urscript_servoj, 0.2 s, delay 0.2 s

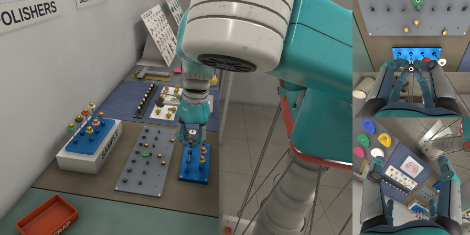R joints 113 73 -75 115 123 -97 -21, 354 -223 1182, 0 0 -100, 0 100 0, 126, tips 0 -73 123, 72 0 123, 0 72 123, -72 0 123. L joints 105 57 -108 123 -83 60 42, 369 184 946, 1 0 -100, 78 -63 1, 17, tips 0 15 124, 15 0 123, 0 -16 123, -16 0 123. Torso joints 454. Camera 293 676 1341, 20 -81 -55, -96 -26 4
servoj([1.9640, 1.2670, -1.3144, 2.0104, 2.1507, -1.6912, -0.3673]) # right
rq_move(0) # right
set_thumb([0.000, -0.073, 0.123]) # right
set_index([0.072, 0.000, 0.123]) # right
set_middle([0.000, 0.072, 0.123]) # right
set_ring([-0.072, 0.000, 0.123]) # right
servoj([1.8391, 0.9935, -1.8780, 2.1522, -1.4507, 1.0462, 0.7322]) # left
rq_move(220) # left
set_thumb([0.000, 0.015, 0.124]) # left
set_index([0.015, 0.000, 0.123]) # left
set_middle([0.000, -0.016, 0.123]) # left
set_ring([-0.016, 0.000, 0.123]) # left
set_torso([0.454])

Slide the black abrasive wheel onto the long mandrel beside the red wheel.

servoj([1.8195, 0.9810, -1.8866, 2.1467, -1.4770, 1.0333, 0.7438]) # left
rq_move(251) # left
set_thumb([0.000, 0.010, 0.121]) # left
set_index([0.010, 0.000, 0.121]) # left
set_middle([0.000, -0.009, 0.120]) # left
set_ring([-0.010, 0.000, 0.121]) # left
